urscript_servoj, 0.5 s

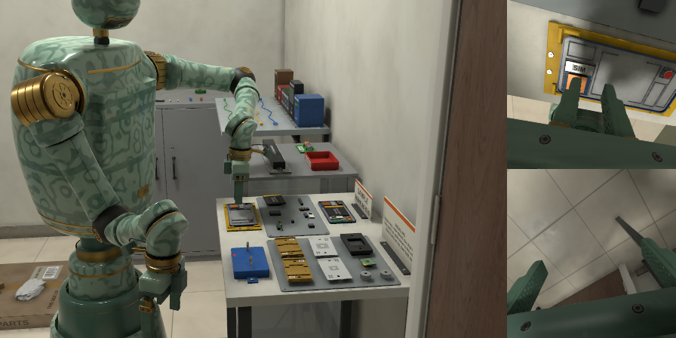R joints 23 -11 35 109 82 164 63, 372 -367 -8, -7 0 -100, 0 100 0, 110. L joints 85 50 -106 124 98 -88 -54, 352 192 41, -5 -3 -100, 38 -92 0, 25. Torso joints 335. Base. Camera 808 -1204 604, -27 91 -31, 96 28 -1
servoj([0.4094, -0.1983, 0.6050, 1.9021, 1.4301, 2.8660, 1.1056]) # right
rq_move(0) # right
servoj([1.4788, 0.8643, -1.8414, 2.1666, 1.7033, -1.5290, -0.9430]) # left
rq_move(197) # left
set_torso([0.335])
set_base([0.000, 0.000, 0.0000])

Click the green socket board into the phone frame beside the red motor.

servoj([1.4869, 0.5555, -1.7276, 1.5153, 2.1711, -1.6142, -1.3221]) # left
rq_move(107) # left
set_base([0.000, 0.000, 0.0001])
